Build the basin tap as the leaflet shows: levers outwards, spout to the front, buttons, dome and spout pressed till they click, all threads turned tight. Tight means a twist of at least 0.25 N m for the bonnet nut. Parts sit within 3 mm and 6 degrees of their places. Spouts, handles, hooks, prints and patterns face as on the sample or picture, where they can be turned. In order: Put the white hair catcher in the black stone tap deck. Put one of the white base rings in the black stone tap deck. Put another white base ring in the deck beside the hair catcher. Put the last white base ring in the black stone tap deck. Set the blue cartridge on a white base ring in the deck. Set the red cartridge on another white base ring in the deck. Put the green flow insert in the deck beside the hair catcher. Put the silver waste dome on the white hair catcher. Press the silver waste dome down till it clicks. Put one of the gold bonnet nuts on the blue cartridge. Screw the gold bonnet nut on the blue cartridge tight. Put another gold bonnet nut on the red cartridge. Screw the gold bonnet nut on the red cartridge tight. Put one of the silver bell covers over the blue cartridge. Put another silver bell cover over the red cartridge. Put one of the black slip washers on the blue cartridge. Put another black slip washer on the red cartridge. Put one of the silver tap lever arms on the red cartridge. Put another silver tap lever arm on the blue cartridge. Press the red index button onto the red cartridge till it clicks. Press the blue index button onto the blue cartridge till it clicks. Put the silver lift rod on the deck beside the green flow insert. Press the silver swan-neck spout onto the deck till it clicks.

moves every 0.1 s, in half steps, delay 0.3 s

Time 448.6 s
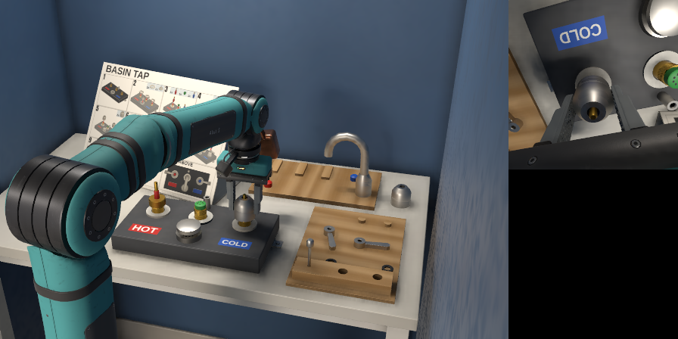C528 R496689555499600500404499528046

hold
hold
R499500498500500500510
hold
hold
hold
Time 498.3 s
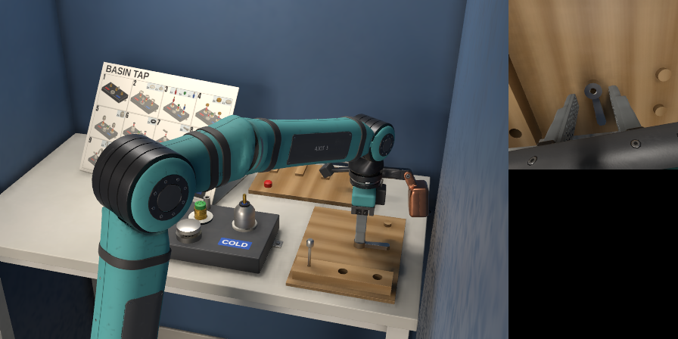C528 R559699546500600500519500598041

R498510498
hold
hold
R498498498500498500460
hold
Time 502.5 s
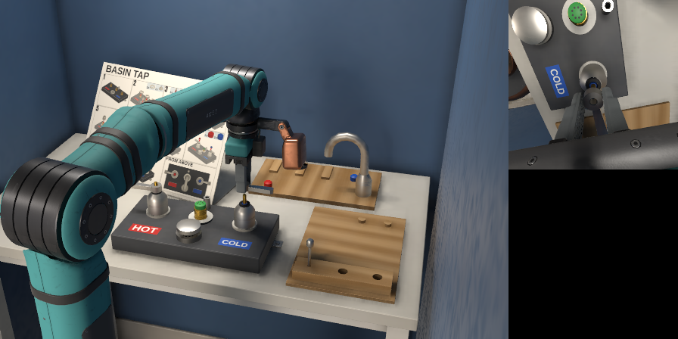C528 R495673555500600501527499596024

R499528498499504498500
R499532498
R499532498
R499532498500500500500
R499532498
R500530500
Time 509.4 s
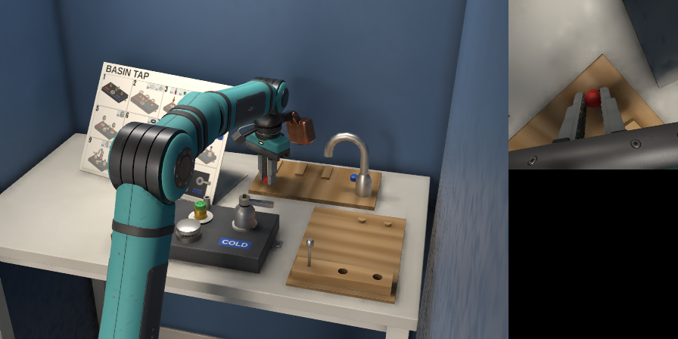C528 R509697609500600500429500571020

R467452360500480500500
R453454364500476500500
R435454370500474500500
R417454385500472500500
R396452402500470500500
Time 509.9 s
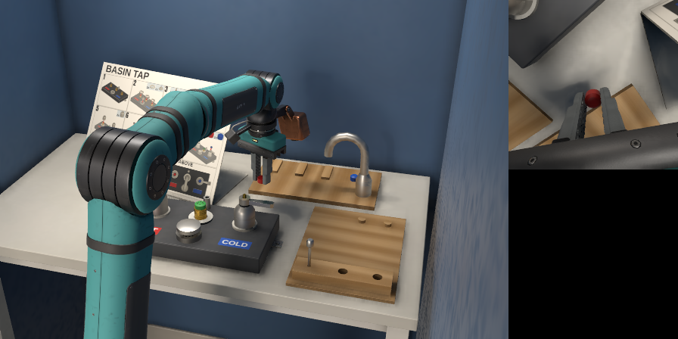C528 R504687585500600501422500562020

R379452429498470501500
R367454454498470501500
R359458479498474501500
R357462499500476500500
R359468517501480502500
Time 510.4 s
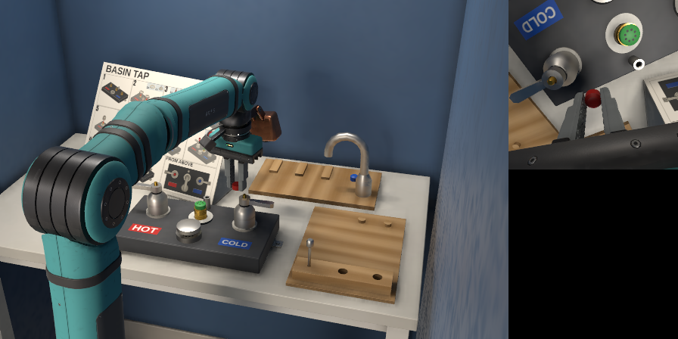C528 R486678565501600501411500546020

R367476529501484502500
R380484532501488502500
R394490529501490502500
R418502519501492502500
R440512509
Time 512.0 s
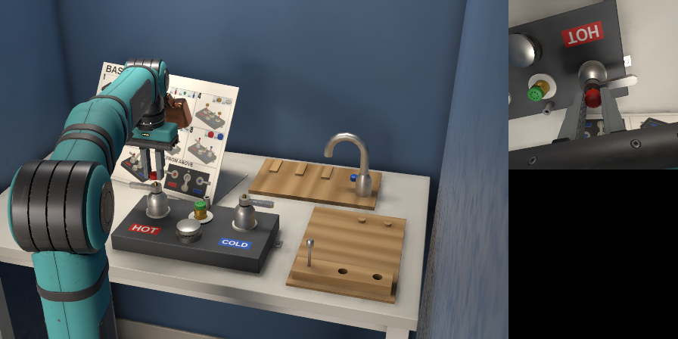C528 R445675569500600500404500528020

R499518498
R499516498
R499522498
R499528498
hold
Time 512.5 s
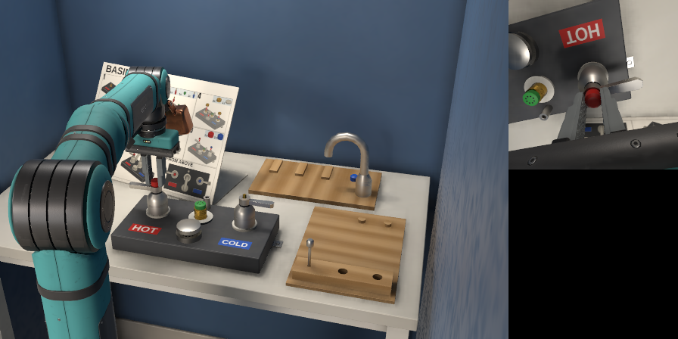C528 R445678570500600501404500528020

hold
hold
hold
R499516498
R499508498
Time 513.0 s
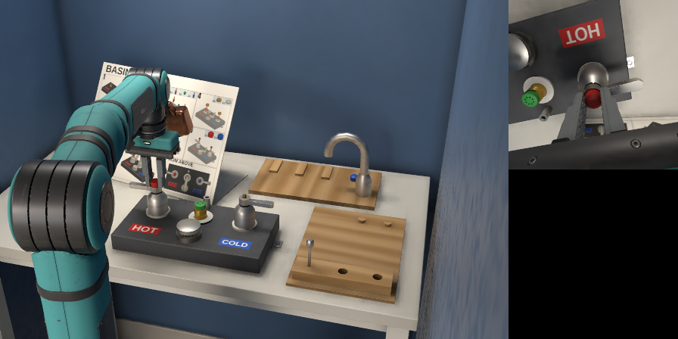C528 R445679569500600501404500528019

R499502498
R499496498
R499494498
hold
hold
hold
R499494498500498500511
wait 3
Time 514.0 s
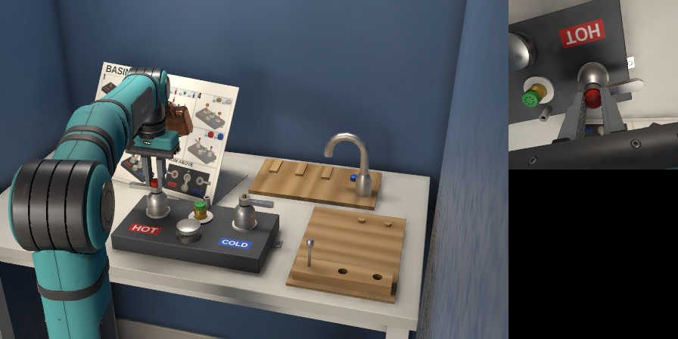C528 R445678569500600501404500528030

R499486498
R499466498
R511444501500504500500
R530430510500510500500
R561430524500518500530
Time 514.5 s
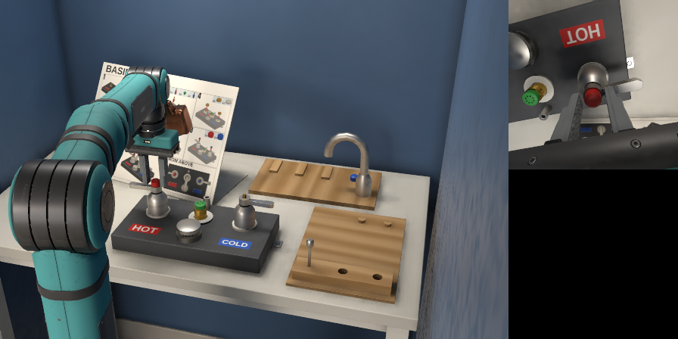C528 R445677570500600500404500527030

R593438537500524500500
R617452548500530500500
R633462554500536500500
R638472556500540500500
R639476556499542498500
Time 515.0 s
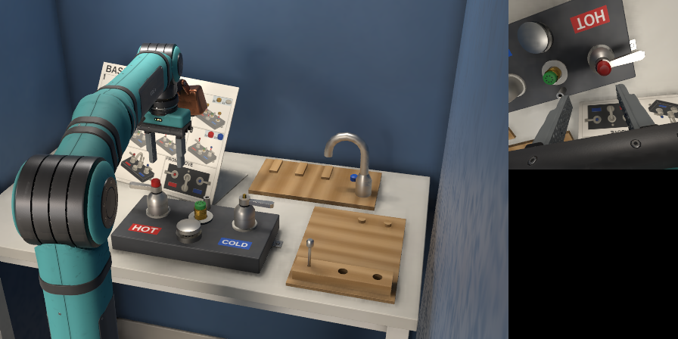C528 R457665575500600500408500538060

R640478556499544498500
R639480558499544498500
R641480558500546500500
R640482557502548499500
R640480557501550499500
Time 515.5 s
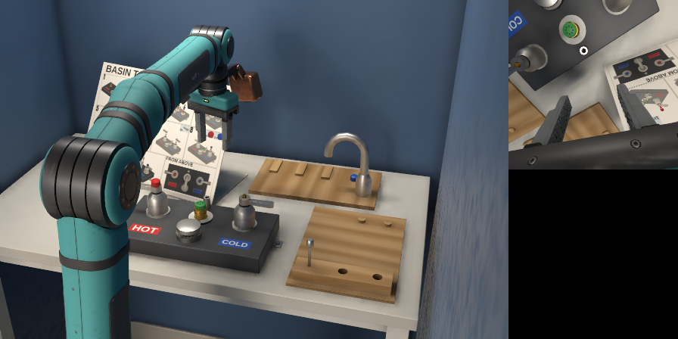C528 R484660586500600500422500563060

R640480557500552497500
R640480558500552497500
R638482558498552499500
R638482558500550500500
R637482557500550500500
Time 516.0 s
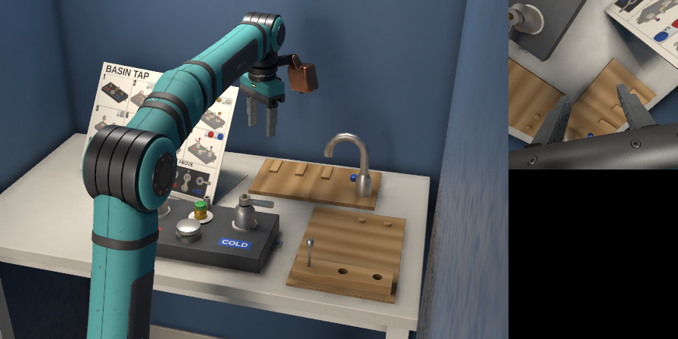C528 R511656598500600500447500585060

R639482557501550498500
R637484556501550498500
R636492556501548498500
R633504557500544500500
R624524552500542500500
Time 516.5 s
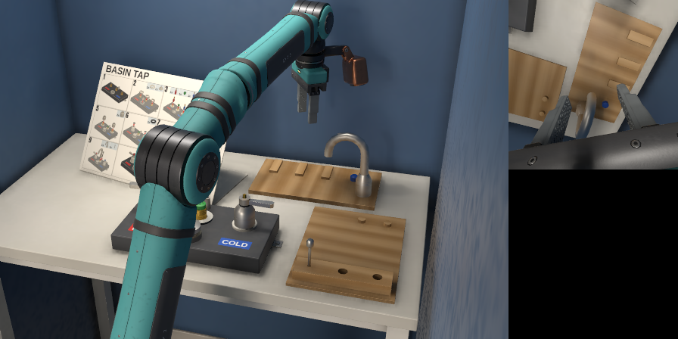C528 R539653609500600500479500598060

R609548547500538500500
R585574536500536500500
R561600526500534498500
R537614515500532498500
R519618508500528498500
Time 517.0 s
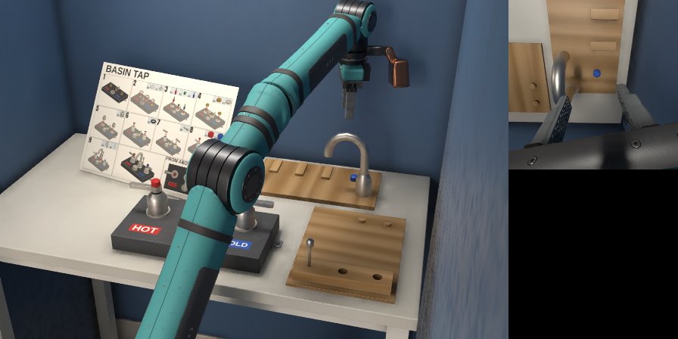C528 R563659619500600500508500600060

R507604503500522500500
R500582500500516500500
R498556499
hold
hold
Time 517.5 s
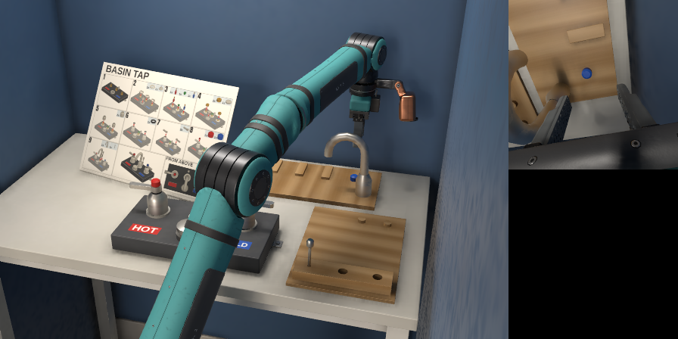C528 R568680622500600500526500597060

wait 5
R496496499
hold
hold
R496514499
R498532499
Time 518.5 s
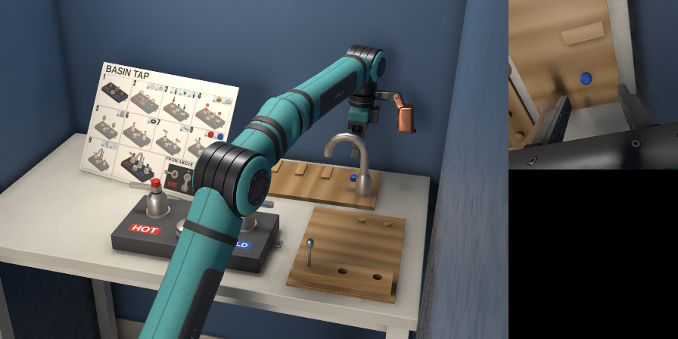C528 R568684622500600500528500596060

R498554499
R498566499
R498570499
R498568499
R498556499
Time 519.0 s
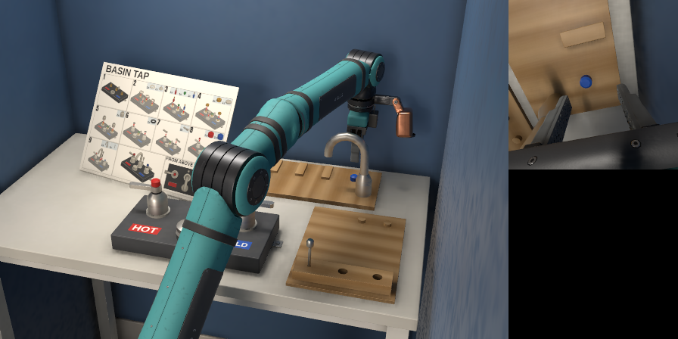C528 R567690622500600500527500596060

R498542499
R498524499
hold
hold
hold
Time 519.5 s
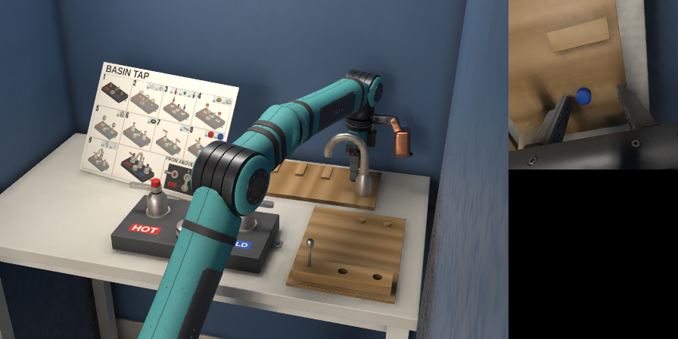C528 R567702622500600500527500596060

R498496499500500500460
R498496499500500500460
R498496499500500500460
R498498499502500499461
hold
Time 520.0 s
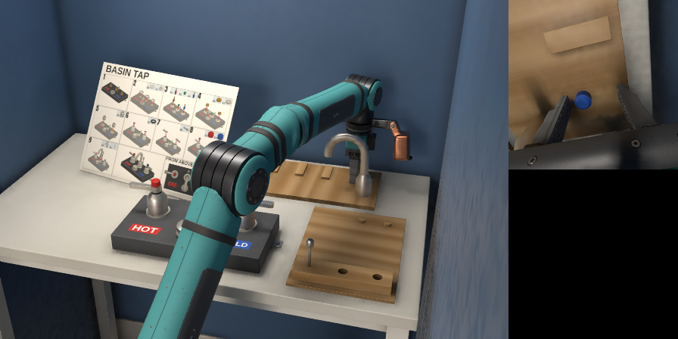C528 R567703622500600500527500596028

hold
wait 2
R498478499
R498458499
R498436499
R498426499
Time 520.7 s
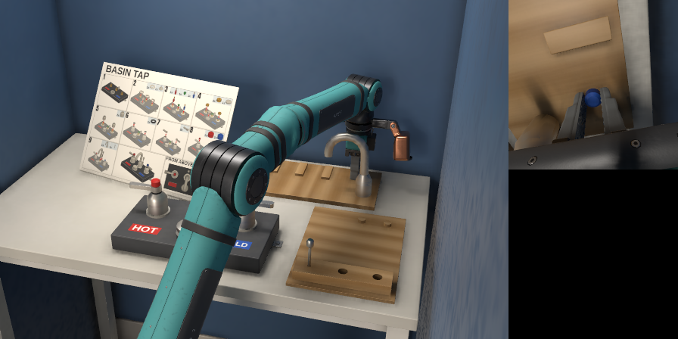C528 R567703622500600500527500596020

R498424499
R498422499
R498416499
R493412498500498500500
R471416492500488500500
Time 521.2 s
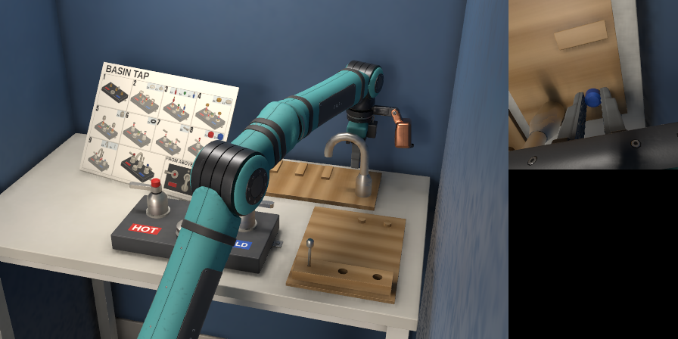C528 R567690622500600501528499596020

R440428486500478500500
R401442487500468500500
R373458493500462500500
R361470496500458500500
R358480493500454500500
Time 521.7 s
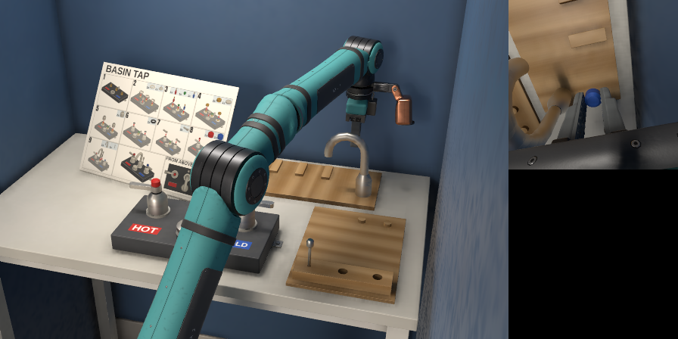C528 R563676621500600501521499598020

R364484484500452500500
R370486474500450500500
R380488466500448500500
R388490460500446500500
R399490452500446500500
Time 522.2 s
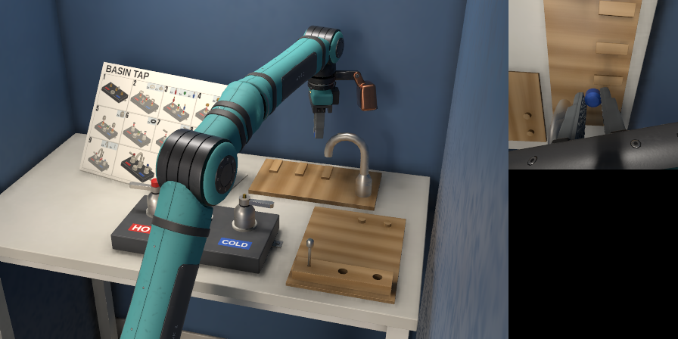C528 R537671619500600500491500600020

R407490446500446500500
R416490436499446502500
R424490429501446503500
R433492421501448503500
R440492412502448501500
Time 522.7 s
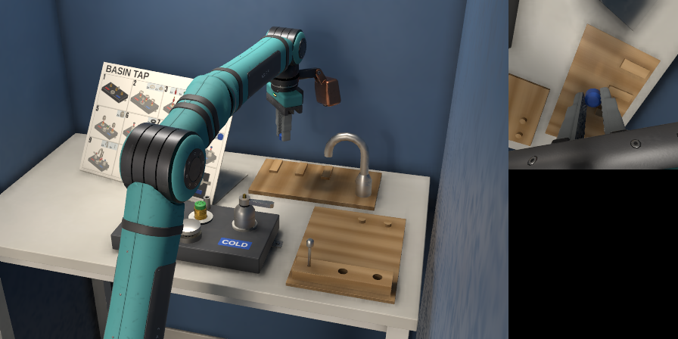C528 R516670611500600500456500590020

R445490402500448500500
R450490392500446500500
R458492380500446500500
R463494370500448500500
R476496361500452500500
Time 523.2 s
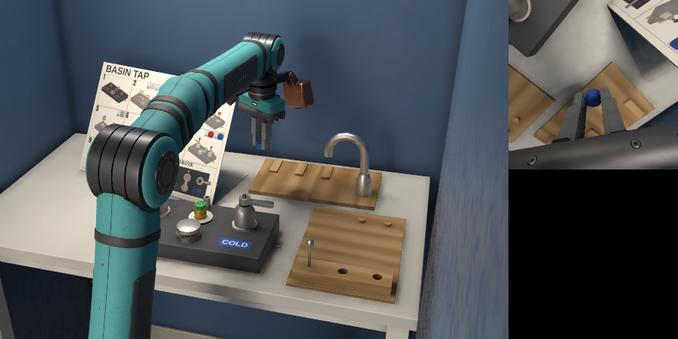C528 R503669593500600500425499566020

R486500359500458500500
R489504369500464500500
R487510384498470501500
R483518414498476501500
R484524440498484501500
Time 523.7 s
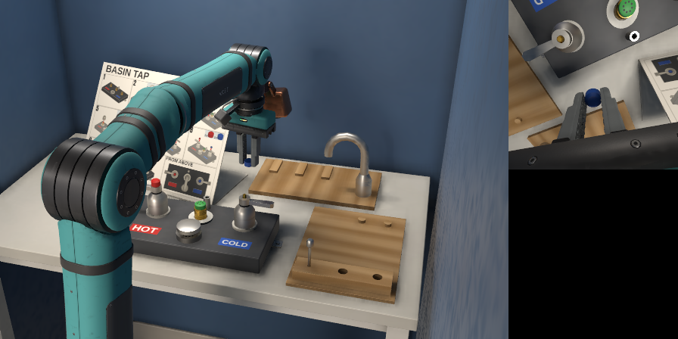C528 R498668570499600501409499541020

R489520466500490500500
hold
hold
hold
hold
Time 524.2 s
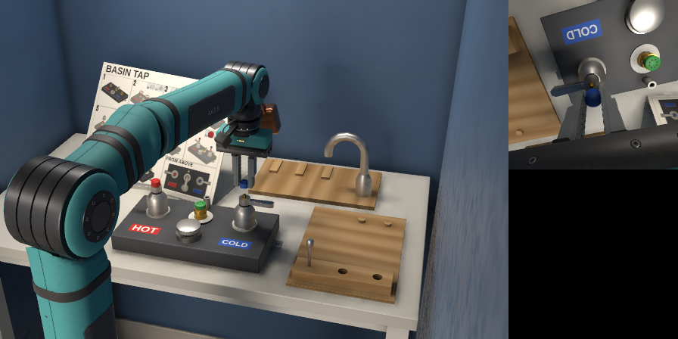C528 R495672555499600500404499528020

hold
hold
R499498498
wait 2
R502506499
R502516499
R502522499
R500524500
R498522501
R498520501
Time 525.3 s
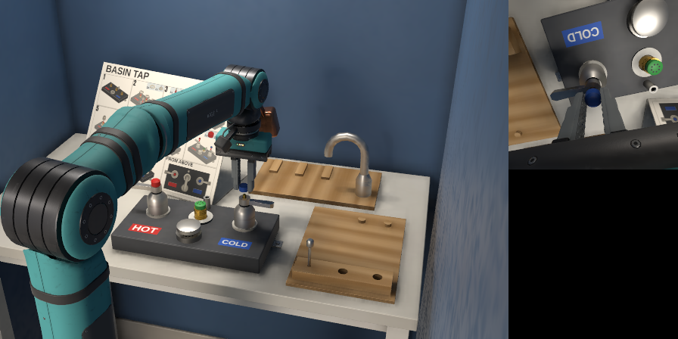C528 R496674555499600500404499527020

R499518498
R499518498
R499522498
R499526498
R498526499
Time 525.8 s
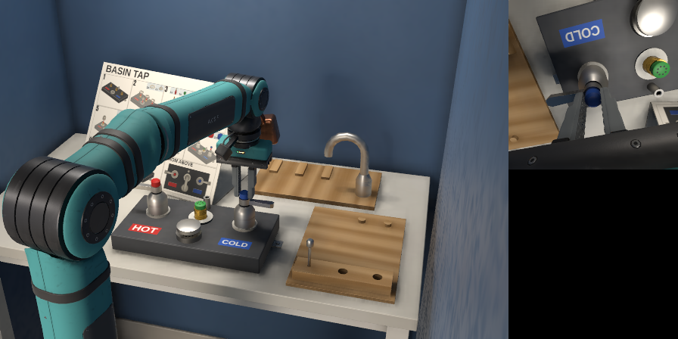C528 R496678555499600501404499527020

hold
hold
hold
hold
R499516498
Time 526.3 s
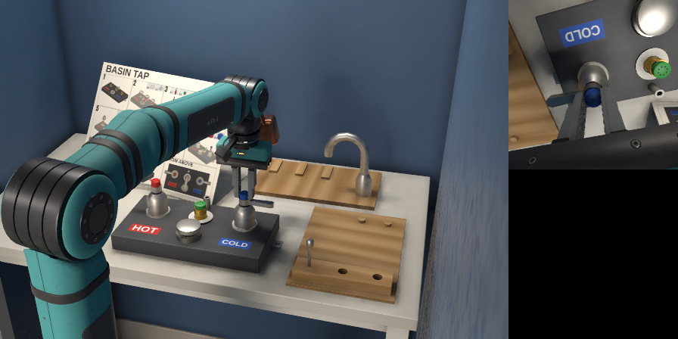C528 R496678555500600501404499528020

R499508498
R499500498
R499496498
R499494498
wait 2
R499494498500500500511
hold
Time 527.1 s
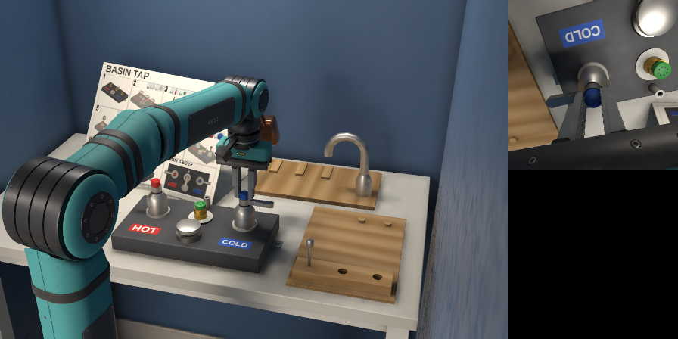C528 R496678555499600500404499528020

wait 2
R498494499
R497478497
R500460494
R515448481
R535448463
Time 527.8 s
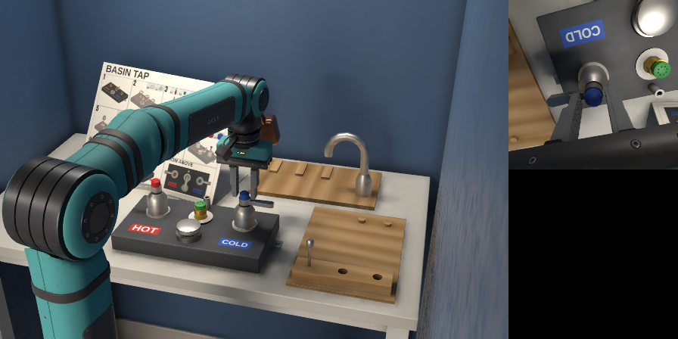C528 R496678555499600500404499528031

R559462437
R580478415
R590496401
R597510397
R597518397499500498500
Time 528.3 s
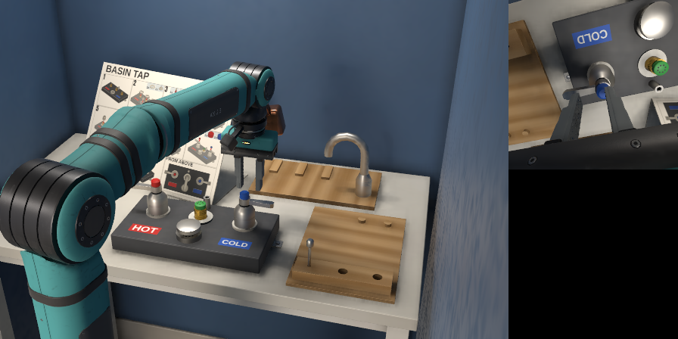C528 R503669548499600500404499527031

R596524398
R586530407
R573534421
R552538443
R535536463
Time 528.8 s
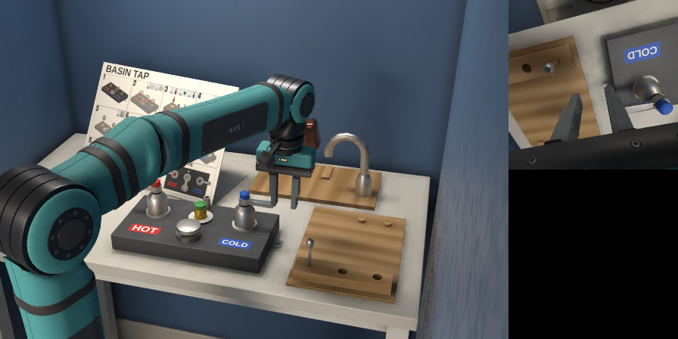C528 R522672528499600501404499528031

R517526479
R507514490
hold
hold
hold
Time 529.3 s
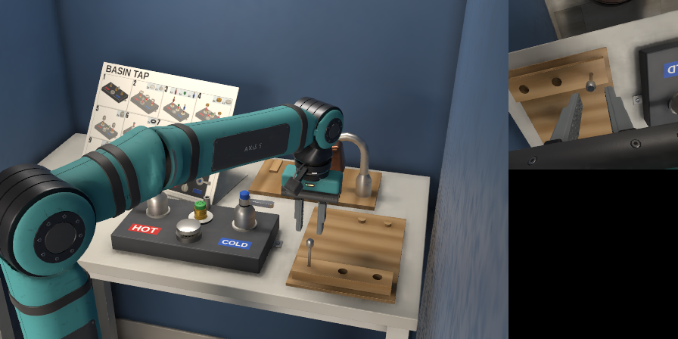C528 R529679521499600500404499528031

R498512499
R498524499
R498538499
R498542499
R498538499
R498530499
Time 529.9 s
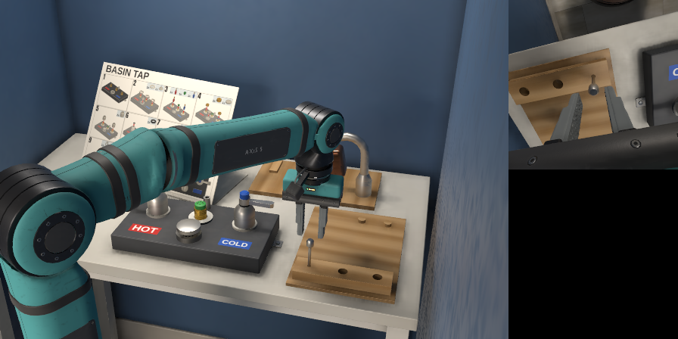C528 R529681520500600500404500528031

hold
hold
R499500498
R499498498500500500469
hold
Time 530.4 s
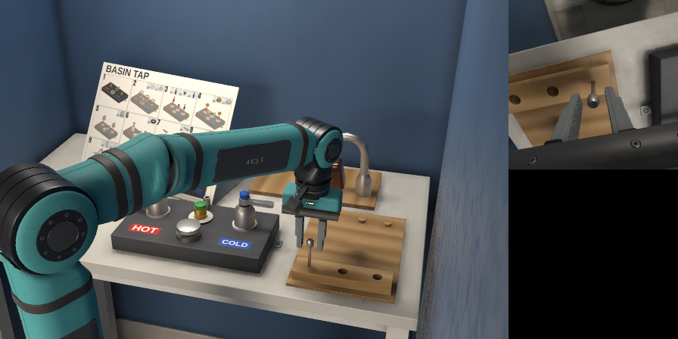C528 R529688520500600500404500528031

hold
hold
hold
R498498499
hold
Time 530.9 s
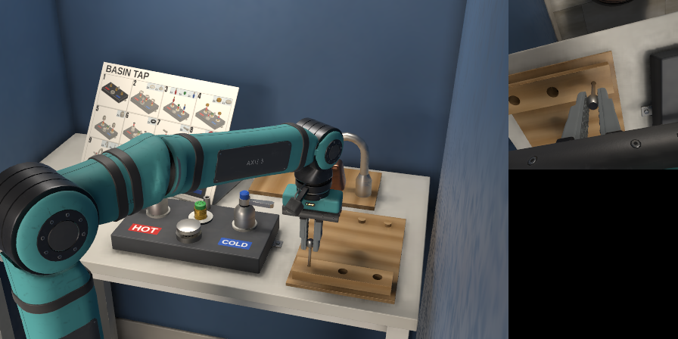C528 R529688520500600500404500528013

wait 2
R498480499
R498462499
R496440501
R488428503
R462426511
R428430518
R396440523
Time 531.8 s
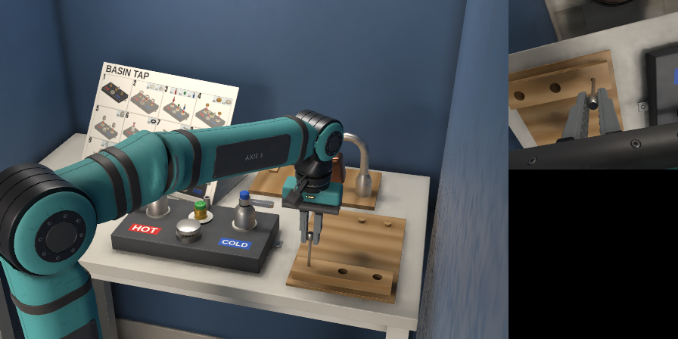C528 R529681521500600500404500528013

R379450526
R371460535
R368466546
R371468560
R377470573
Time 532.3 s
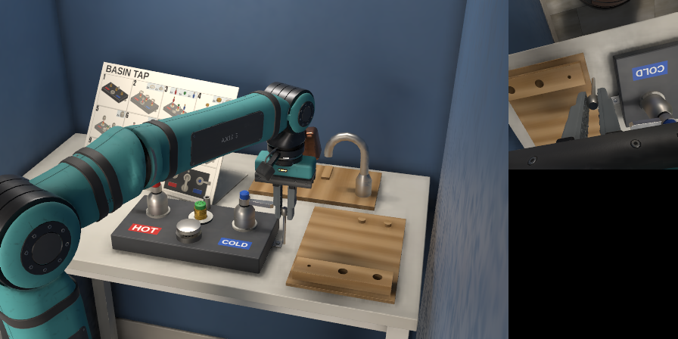C528 R509669526500600500404500528013

R390470588
R402474601
R416476613
R427482623
R441488629
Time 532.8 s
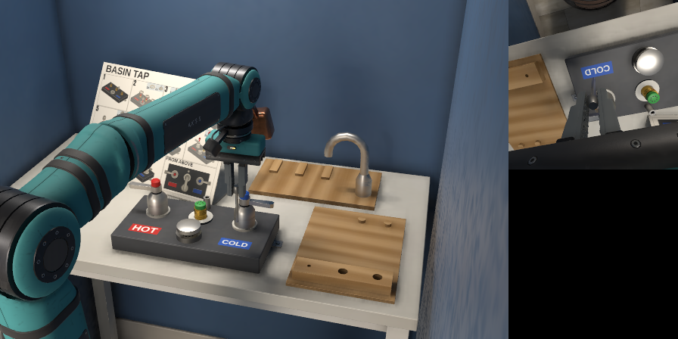C528 R488664540500600500404500527013

R454498632
R463512619
R468526599
R475536565
R482538538
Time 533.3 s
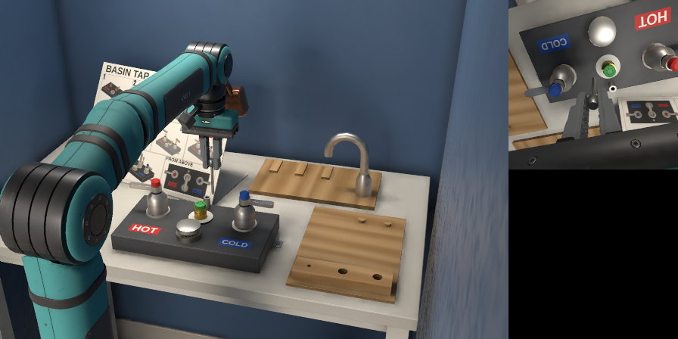C528 R477662564500600499404500528013

R490530517
hold
hold
hold
hold
